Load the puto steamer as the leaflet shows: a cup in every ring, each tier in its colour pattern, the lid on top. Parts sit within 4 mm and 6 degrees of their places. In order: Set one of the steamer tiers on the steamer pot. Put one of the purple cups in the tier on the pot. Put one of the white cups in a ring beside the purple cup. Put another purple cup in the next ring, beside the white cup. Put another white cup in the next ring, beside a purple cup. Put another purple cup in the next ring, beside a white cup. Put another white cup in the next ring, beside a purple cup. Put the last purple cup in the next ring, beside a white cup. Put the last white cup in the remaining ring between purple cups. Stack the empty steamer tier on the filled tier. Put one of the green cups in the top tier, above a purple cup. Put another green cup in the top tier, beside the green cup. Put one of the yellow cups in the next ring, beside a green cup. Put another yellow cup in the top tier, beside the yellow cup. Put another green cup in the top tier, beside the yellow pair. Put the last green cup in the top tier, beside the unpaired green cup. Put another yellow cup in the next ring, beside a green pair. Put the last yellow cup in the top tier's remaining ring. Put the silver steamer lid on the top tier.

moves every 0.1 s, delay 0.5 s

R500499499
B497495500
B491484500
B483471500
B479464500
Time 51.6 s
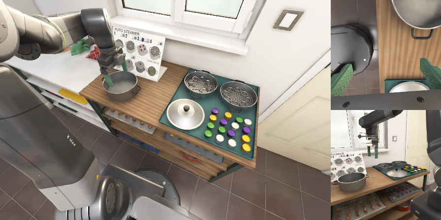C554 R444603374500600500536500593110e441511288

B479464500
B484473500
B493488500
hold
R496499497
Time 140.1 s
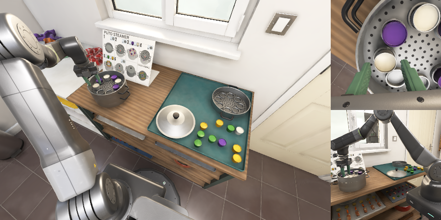C554 R393634400500600501595500531049e414535320

R550506475500499500500
R550508475500498500500
R550508476
R549508476500499499500
R549509476500498499500
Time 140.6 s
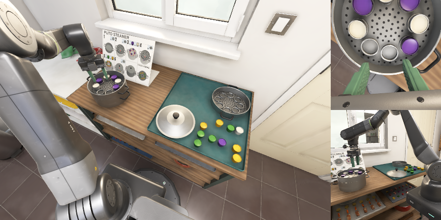C554 R411620393500600500595500532054e425523309

R549508476500498500500
R549508476
R550509476500499499500
R550509476500498499500
R549508477500498499500
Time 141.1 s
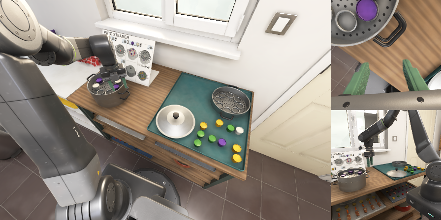C554 R438625380500600500594500535054e437517301

R549508477
R549509476500498499500
R549509476
R549509476500499500500
R549509477499498500500
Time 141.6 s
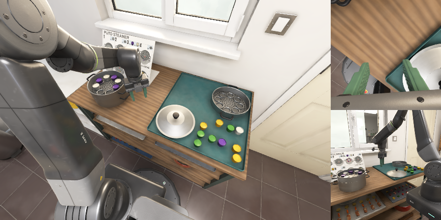C554 R468630366499600500592500538054e447514296

R549509477
R549508477500499499500
R549508477500498499500
R549509477500498499500
R549509477
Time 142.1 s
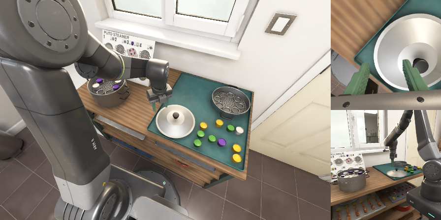C554 R493635354499600501591501541054e459514295

R549508477500499499500
R549508477500498499500
R549509477500498499500
R549509477
R548509477500499499500
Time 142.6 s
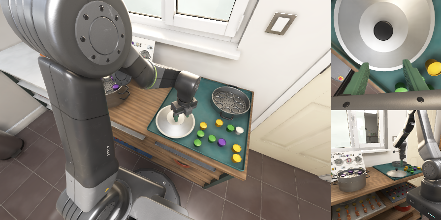C554 R523641340499600500590501544054e472517295

R548509477
R545511479500499499500
R540512481
R529512486
R518511491
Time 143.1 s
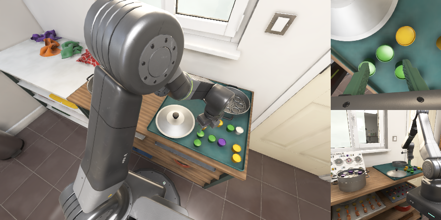C554 R551646327499600501589500546054e489523295

R508507495
hold
hold
hold
hold
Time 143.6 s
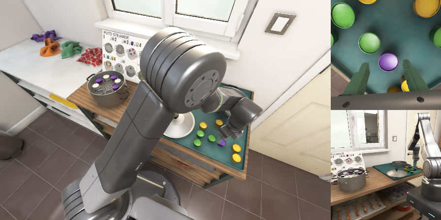C553 R572653318499600501588500547054e505532293

hold
R497500501
hold
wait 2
R498508499
R498517499
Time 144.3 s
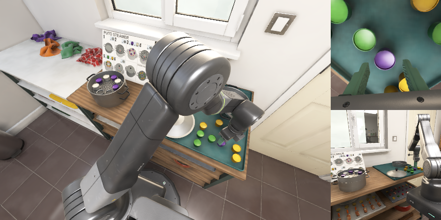C554 R573654317500600500588500547054e507534293

R499519499
R499514499
R499508499
hold
hold
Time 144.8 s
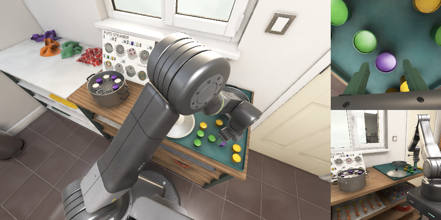C553 R573655317500600500588500547054e508534294

R499499499500500500480
hold
R499499500
hold
hold
hold
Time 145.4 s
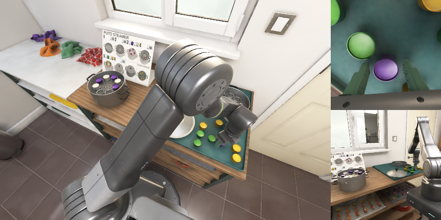C554 R573662317500600500588500547054e510538296

hold
hold
R499499499500500500495
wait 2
R498487500
R497473501
R493460502
R487454505
R476456509500499500500
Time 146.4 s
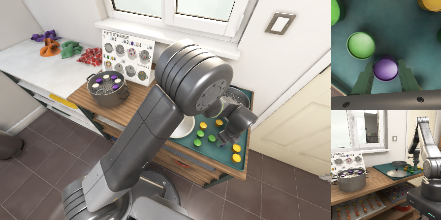C554 R573662317500600500588500547038e511538296

R465464514499497500500
R458475517499496500500
R454484519500496500500
R452490520501495501500
R451494520500495501500
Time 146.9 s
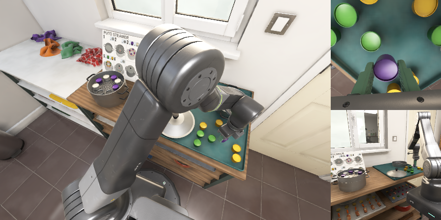C554 R571649318500600501588500547038e502529292

R450496520500495500500
R450496521500494500500
R451495521501494501500
R451495520501494501500
R450496520500494500500
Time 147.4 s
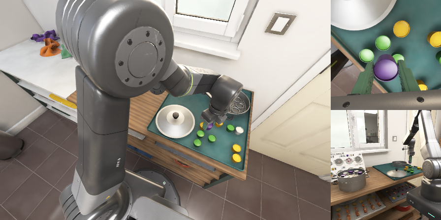C554 R548634328500600500584500554038e484519290

R450496520500495500500
R451496521500495501500
R451495521500494501500
R451496520500494501500
R450496520501494500500
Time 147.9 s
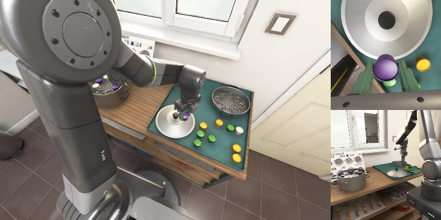C554 R521632339500600500578500562038e469514290

R451496521501494500500
R451496520500495501500
R451496520500495501500
R451495521500494501500
R451495521500494501500
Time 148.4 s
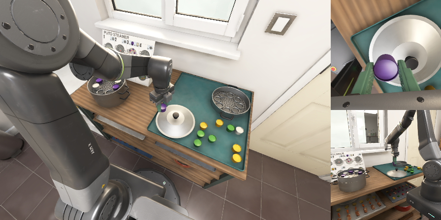C554 R494630351500600499571500571038e457512290

R451496521501495500500
R451496521501495500500
R451496521500494501500
R451496520500494501500
R452496520500494501500
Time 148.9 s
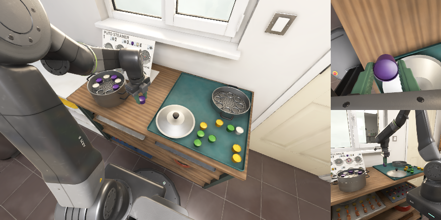C554 R467628362500600500563500578038e448512292

R452496520500494500500
R451496521501495500500
R451497520501496501500
R453499519500496501500
R456504519
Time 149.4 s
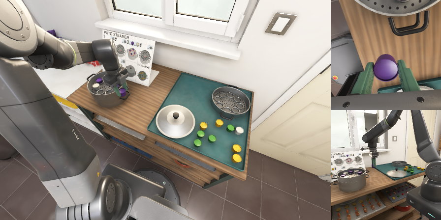C554 R440626374500600500554500584038e438515298

R461508516
R473512511
R486513505501499501500
R495509501
hold
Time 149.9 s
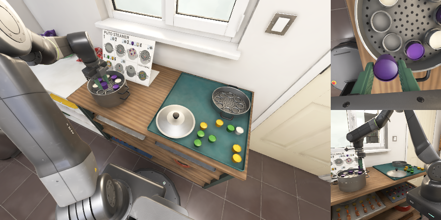C554 R413625386500600500546500589038e426521306

R501499499500500500500
hold
R501501499
R501511498
R502522498
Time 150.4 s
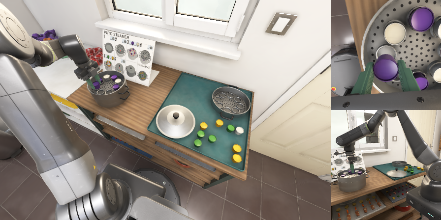C554 R400631391500600500545500589038e419527312

R502524499
R502520499
R501512499
R500505499500500500511
hold
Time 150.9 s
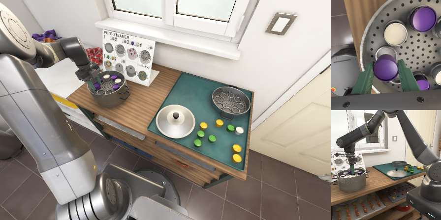C554 R400634391500600500545500589038e419527313

hold
hold
hold
hold
hold
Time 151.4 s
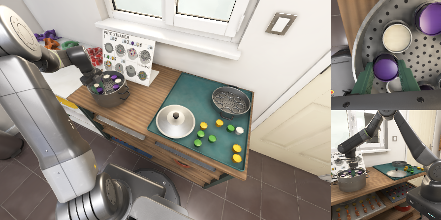C554 R401642391500600500545500589038e417531317

hold
hold
R501499499
R502499498
hold
R501499498
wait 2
R501486499
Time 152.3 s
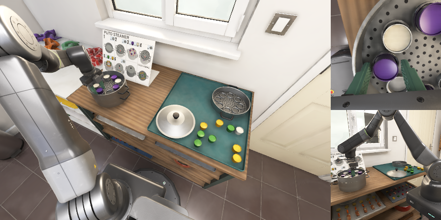C554 R401642391500600500545500589049e417531317

R502471499
R509459497
R517455494500500500505
R531462490500501500500
R542474487
R549488485500502500500
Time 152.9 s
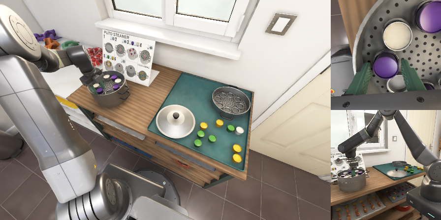C554 R401640391500600500545500589049e418530315

R552499484
R552505484500502499500
R552507485500503499500
R552508485500504500500
R552509484500503500500
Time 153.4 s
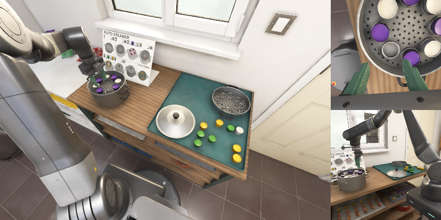C554 R414620387500600500546500589054e427520305

R552508484500503499500
R552507484500503499500
R551508484500503499500
R551509485500503499500
R551508485500503500500
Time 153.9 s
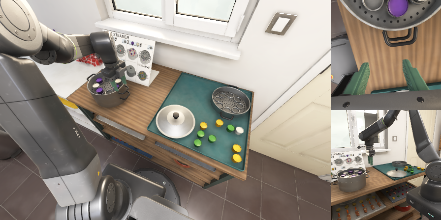C554 R443623379499600500550500586054e439516300

R552508484500503500500
R552508484500503499500
R551508485500503499500
R551508485500503499500
R551508485500503499500
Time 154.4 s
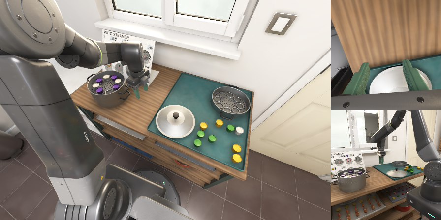C554 R472628371500600500555500584054e450515299

R551508485500503499500
R551508485500503499500
R551509485500503499500
R551508485500503500500
R551508485500503500500
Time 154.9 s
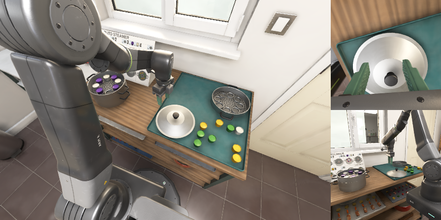C554 R500632363499600500560500580054e462517300

R551508485500503499500
R550508484500503499500
R550508484500503499500
R551508485500503499500
R551508485500503499500
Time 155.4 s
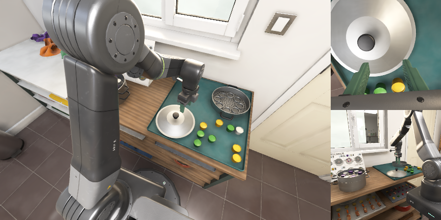C554 R529637355499600500564500577054e477522303

R550508485500503499500
R550508485500503499500
R550508485500503500500
R550509485
R547510486500501499500
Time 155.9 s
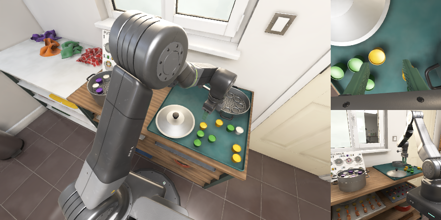C554 R558642346500600500568500573054e494531304

R542511487500501499500
R531512491
R519512494
R508506497
R501501499
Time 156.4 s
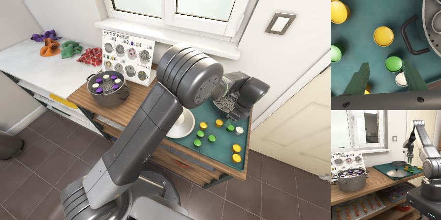C554 R586647338499600500572500569054e513545303

hold
hold
hold
hold
R498499500
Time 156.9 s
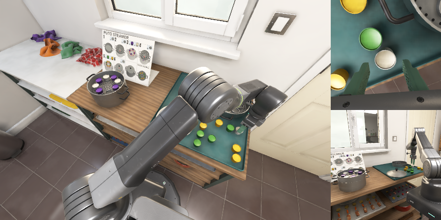C554 R601654334499600500573500569054e523556303

R497499501
hold
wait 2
R499508498
R499518498
R499520499
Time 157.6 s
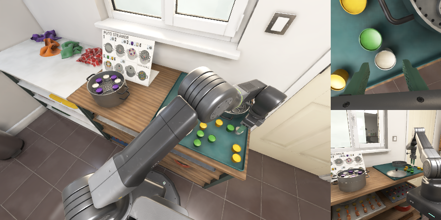C554 R601653334500600500573500569054e522556303

R498516499
R498509499
hold
hold
R499499500500500500480
hold
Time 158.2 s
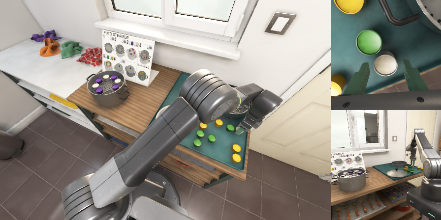C554 R601660334500600500573500569054e524558304

hold
hold
hold
hold
hold
R499499499500500500495
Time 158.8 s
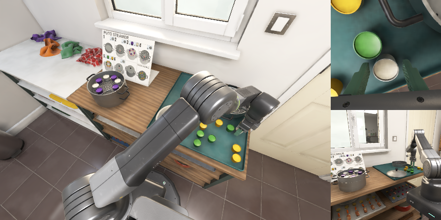C554 R601662334500600500573500569054e524560304

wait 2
R498486499
R498472500
R494459501
R489453503
R480452505500498500500
R470458508500496500500
R461468511500495500500
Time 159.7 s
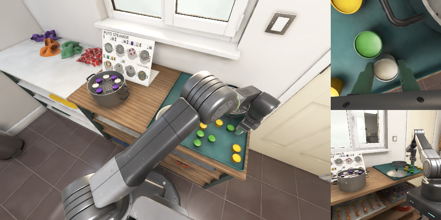C554 R601660334500600500573500569038e524559304

R454478513500493500500
R450487514500492500500
R449493514500491500500
R449496514500490500500
R449497514500490501500
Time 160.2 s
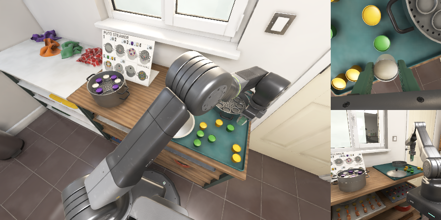C554 R593637337500600500571500571038e513544301

R448497515500490501500
R448496515500490500500
R448496515500490500500
R449497514500491500500
R449497514500491501500
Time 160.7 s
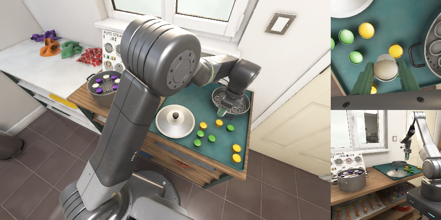C554 R566630344501600500558499581038e495529300

R449496515500490501500
R449497515500490500500
R448497515500490500500
R448496514500490500500
R449497514500490501500
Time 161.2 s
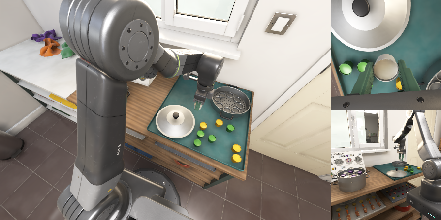C554 R538629353501600500542500591038e479521300

R449497515500490501500
R449497515500490500500
R449497514501490500500
R449497514501490501500
R449497514500490501500
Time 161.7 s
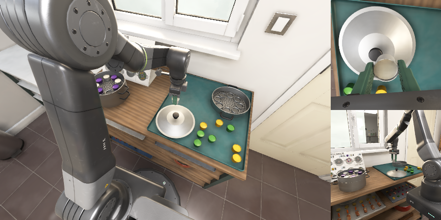C554 R513628360501600500526500597038e465517299

R449497515500491501500
R449497515500491500500
R449497514500490500500
R449497514500490501500
R449496515500490501500
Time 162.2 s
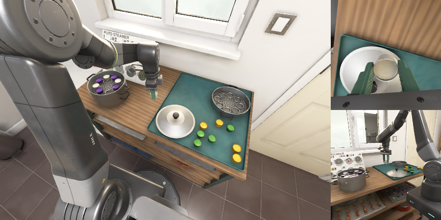C554 R483626370501600500505500600038e454515299

R449497515500490501500
R449498514501491500500
R450498514501493500500
R451500514500494501500
R454505513500496501500
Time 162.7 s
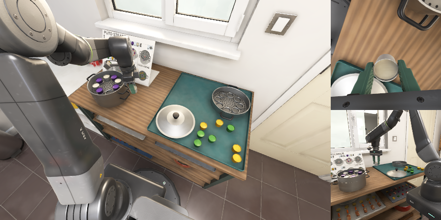C554 R454625378500600500486500599038e443516301

R459509511500498500500
R472512507
R485514504
R495509501
hold
